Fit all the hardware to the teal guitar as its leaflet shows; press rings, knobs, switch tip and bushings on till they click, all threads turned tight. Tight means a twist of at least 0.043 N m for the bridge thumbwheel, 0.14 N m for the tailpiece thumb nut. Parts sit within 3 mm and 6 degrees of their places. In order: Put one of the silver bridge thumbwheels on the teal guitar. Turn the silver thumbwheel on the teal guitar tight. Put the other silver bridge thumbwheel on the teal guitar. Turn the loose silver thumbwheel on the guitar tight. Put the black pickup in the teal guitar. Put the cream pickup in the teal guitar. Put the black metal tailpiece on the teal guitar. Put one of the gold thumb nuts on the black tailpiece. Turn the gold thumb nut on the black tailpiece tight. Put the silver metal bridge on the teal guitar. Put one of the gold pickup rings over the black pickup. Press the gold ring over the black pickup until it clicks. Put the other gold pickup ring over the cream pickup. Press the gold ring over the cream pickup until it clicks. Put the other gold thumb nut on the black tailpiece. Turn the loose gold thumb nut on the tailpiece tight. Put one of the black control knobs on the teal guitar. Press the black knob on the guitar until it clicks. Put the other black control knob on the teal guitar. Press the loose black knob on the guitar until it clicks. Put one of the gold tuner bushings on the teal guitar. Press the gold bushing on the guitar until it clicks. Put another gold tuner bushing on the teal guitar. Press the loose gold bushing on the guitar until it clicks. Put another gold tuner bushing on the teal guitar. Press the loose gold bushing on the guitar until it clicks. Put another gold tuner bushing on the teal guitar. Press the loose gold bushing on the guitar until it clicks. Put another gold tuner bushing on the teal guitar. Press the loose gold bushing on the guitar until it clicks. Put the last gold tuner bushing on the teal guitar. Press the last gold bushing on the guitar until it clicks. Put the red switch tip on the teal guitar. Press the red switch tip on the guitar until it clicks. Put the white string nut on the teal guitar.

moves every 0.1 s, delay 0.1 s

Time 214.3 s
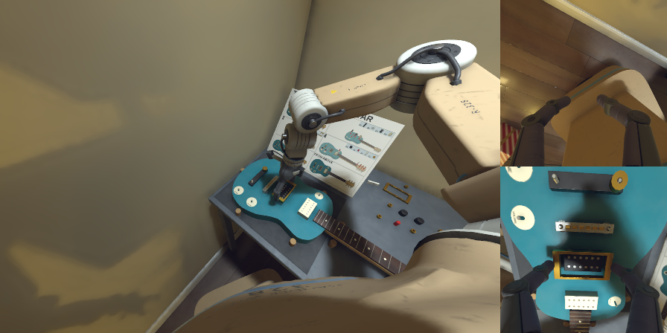C548 R531624334500600501564499577087t500446646i500550646e577528328 L420727208500600500521500598040t500528646i500472647e402603210 E480549

hold
hold
R500500499
R500501499501501500500
R500502499
R500502499501500500500
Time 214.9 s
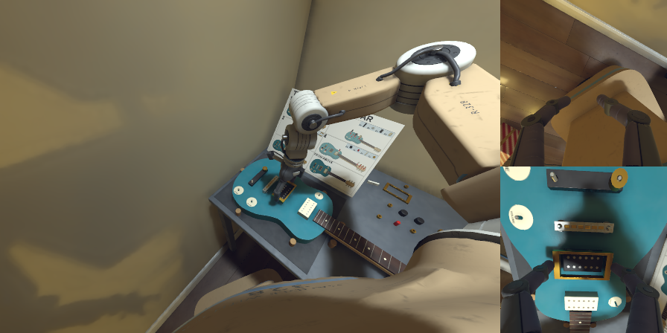C548 R531625334500600501564499576087t500446646i500550646e577529328 L420727208500600500521500598040t500528646i500472647e402603210 E480549

R500503500
R500504499
R500505499
R501507499
R501506499
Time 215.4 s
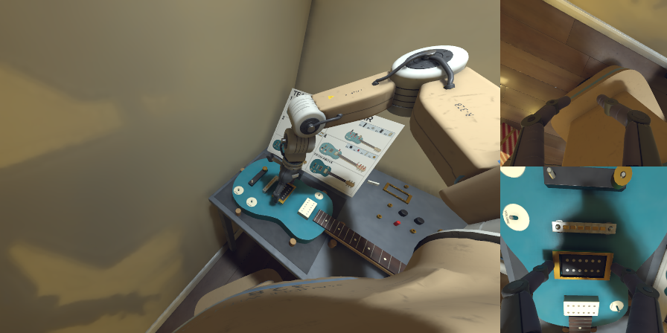C548 R531628334501600502564498577087t500446646i500550646e576531328 L420727208500600500521500598040t500528646i500472647e402603210 E480549

R500503499
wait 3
Rt500504500i500494500
Rt500499500i500500501
Rt500498500i500502500
Rt500496500i500504500
Rt500494500i500507500
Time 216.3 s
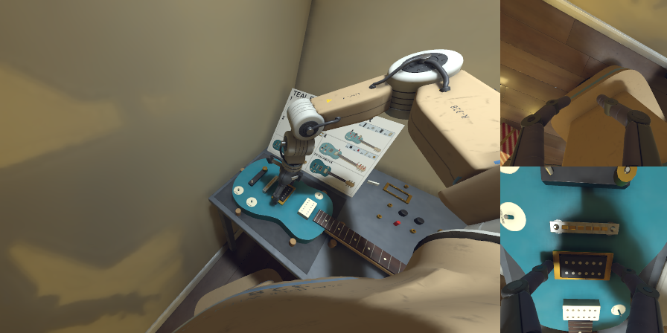C548 R531629334500600502564498577091t500445646i500552647e576532328 L420727208500600500521500598040t500528646i500472647e402603210 E480549

Rt500497500i500506500
hold
Rt500501500i500501500
R501497499t500501500
R501493499
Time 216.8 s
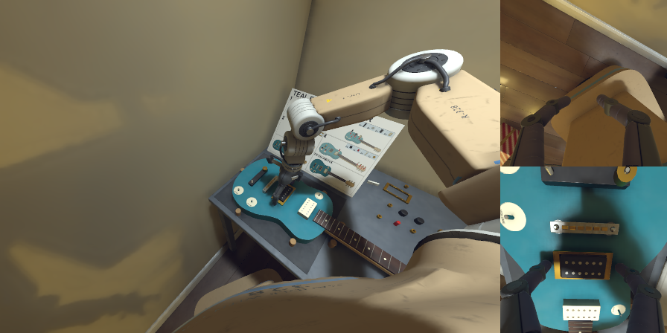C548 R531629334500600502564498577100t500441646i500558647e576531328 L420727208500600500521500598040t500528646i500472647e402603210 E480549

R500492499
R500494499
hold
hold
Rt500506500i500494500
Rt500512500i500488500
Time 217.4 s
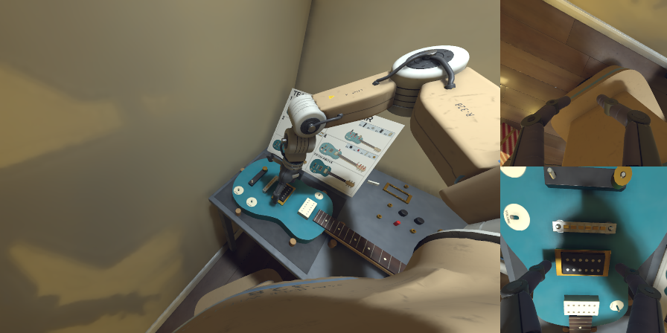C548 R531627334500600502564498577100t500442646i500558647e576530328 L420727208500600500521500598040t500528646i500472647e402603210 E480549

hold
Rt500508500i500490500
Rt500504500i500495500
Rt500496501i500494500
Rt500512500i500473496
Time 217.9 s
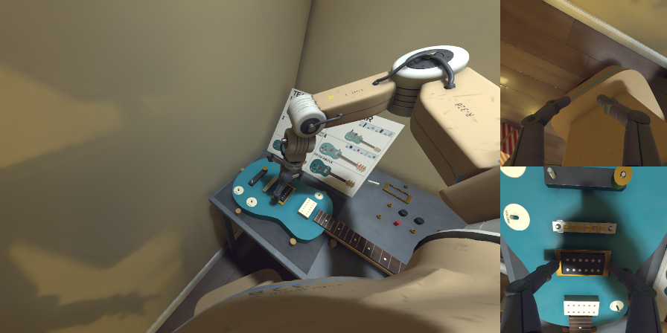C548 R531627334500600502564498577074t500454646i500544647e576530328 L420727208500600500521500598040t500528646i500472647e402603210 E480549

Rt500501500i500499500
Rt500500499i500498500
Rt500498499i500512501
Ri500511501
Rt500501500i500507500
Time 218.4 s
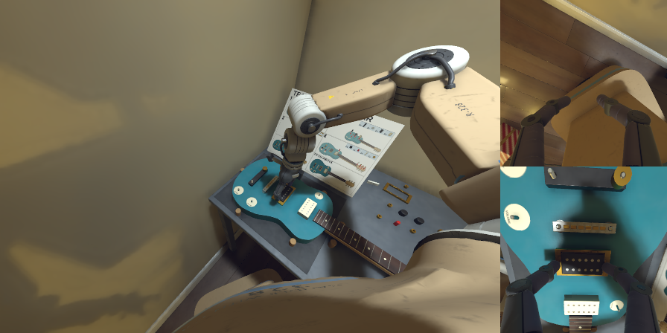C548 R531627334500600502564498577068t500455646i500540647e576530328 L420727208500600500521500598040t500528646i500472647e402603210 E480549

R500500499i500502499
R500502499
R501504499i500499500
R501506499
R501508499
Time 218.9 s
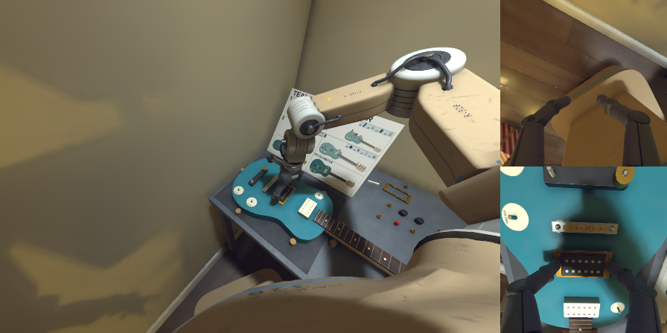C548 R531628334500600502564498577072t500456646i500544646e576531328 L420727208500600500521500598040t500528646i500472647e402603210 E480549

R501510499
R501512499
Ri500498501
R502510500i500497502
R502505500t500499502
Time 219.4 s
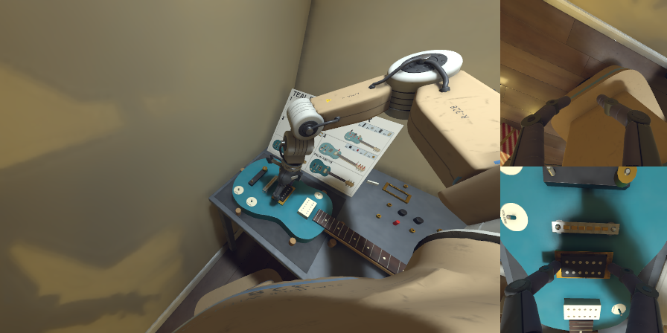C548 R530629335500600502564498577072t500457645i500545645e576532329 L420727209500600500521500598040t500528646i500472647e402603211 E480549

R502500500t500496502i500499503
R501498499i500500502
R501497499t500492500i500505501
Rt500483500i500516500
R500498498t500482499i500516499
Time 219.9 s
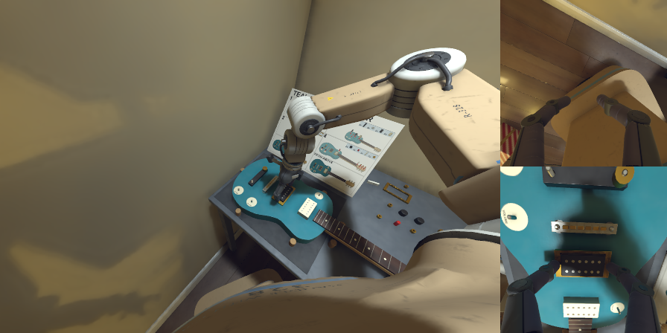C548 R531628334500600502564498577078t500451647i500546648e576531328 L420727208500600500521500598040t500528646i500472647e402603210 E480549

Rt500490499i500510499
Rt500500499i500503499
Rt500504500
hold
R501503499i500499500
R501507499t500501500
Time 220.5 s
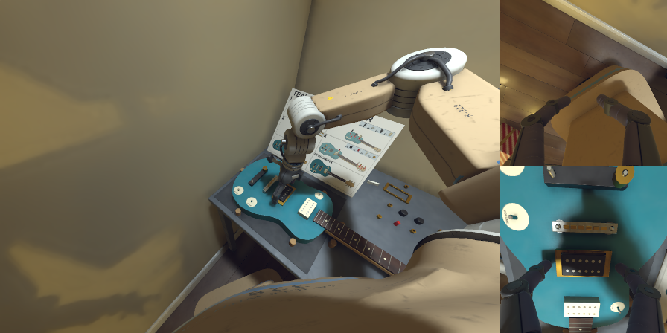C548 R531628334500600502564498577100t500441646i500558647e576531328 L420727208500600500521500598040t500528646i500472647e402603210 E480549

R501506499
hold
hold
Rt500505500i500496500
hold
Ri500496500
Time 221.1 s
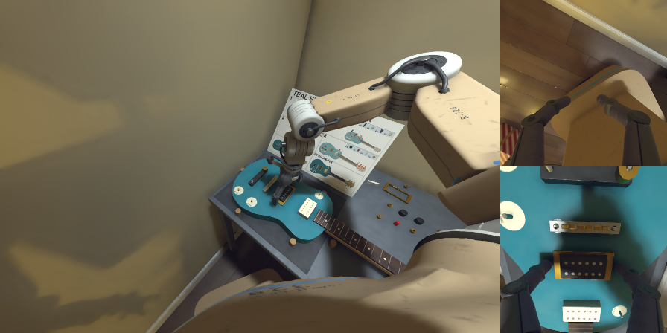C548 R531630334500600501564499577097t500443646i500556647e576532328 L420727208500600500521500598040t500528646i500472647e402603210 E480549

Rt500504500i500496500
Ri500496500
R500499500t500499501i500499500
Rt500503501i500494500
Rt500504501
R500499499t500505500i500492500
R500498499t500506500
R500496499i500492500
R500495499
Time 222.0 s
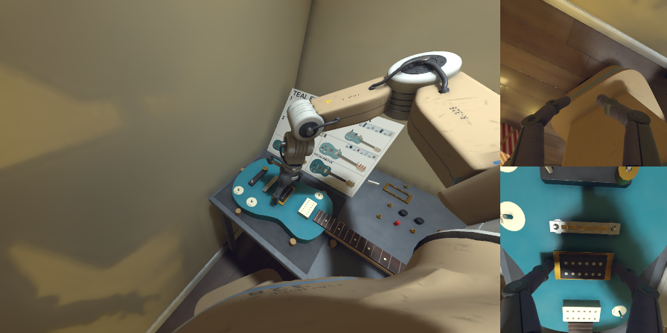C548 R531630334500600502564499577088t500447646i500551647e576532328 L420727208500600500521500598040t500528646i500472647e402603210 E480549

Ri500492500
R501498499t500506500i500493500
Ri500493500
R501499499i500495500
Ri500497500
Rt500502500i500500501
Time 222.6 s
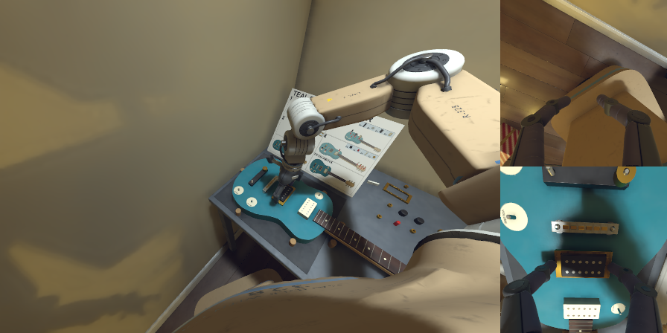C548 R531628334500600502564498577078t500450646i500545646e576531328 L420727208500600500521500598040t500528646i500472647e402603210 E480549

Rt500497500i500505500
Rt500493500i500511500
Rt500492500i500513500
Rt500493500i500513500
Rt500497500i500506500
Ri500502500
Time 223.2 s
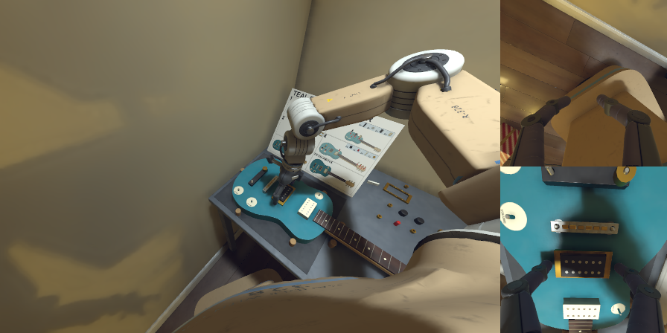C548 R531629334500600502564498577101t500441646i500558647e576532328 L420727208500600500521500598040t500528646i500472647e402603210 E480549

hold
hold
hold
R500497499
R500494499
R501490499
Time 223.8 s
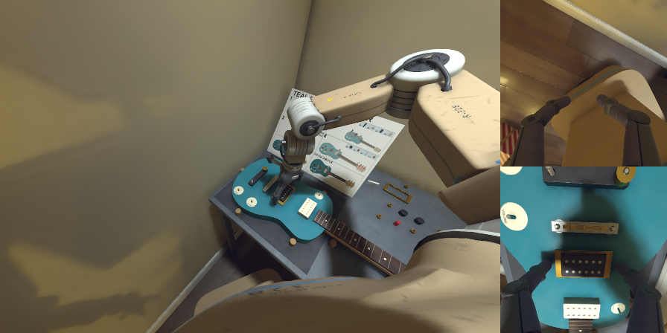C548 R531628334500600502564498577100t500442646i500559647e576531328 L420727208500600500521500598040t500528646i500472647e402603210 E480549

R501486499
R504483499500505500500t500498500i500501500
R510483497500513500500
R517485496500522501500
R524490494499531501500e523495493
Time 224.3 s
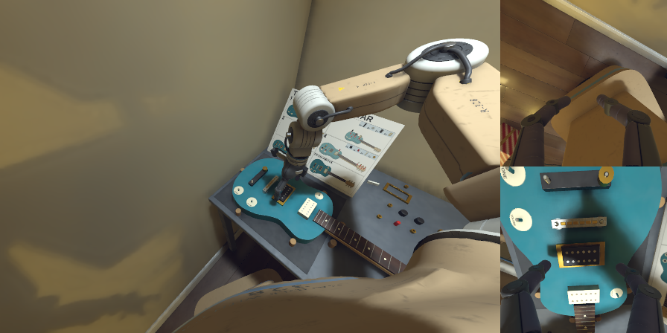C548 R535620333500600502577499563103t500440646i500559647e582527326 L420727208500600500521500598040t500528646i500472647e402603210 E480549

R527494493499537501500
R529497492499539500500
R529499493500539500500
R529500492500539500500
R529500492499539500500
